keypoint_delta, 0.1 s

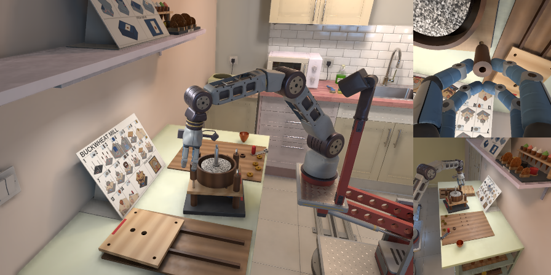R -59 539 903, -14 99 -2, 6 -1 -100, 21, tips 18 -18 147, 18 19 147, -18 7 143, -18 -7 143. Base. Camera 746, 1 43 90, 100 -1 0

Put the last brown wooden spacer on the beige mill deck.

R500535500501500485499500515t500509497i500485495m500499499r500501500 B500500500
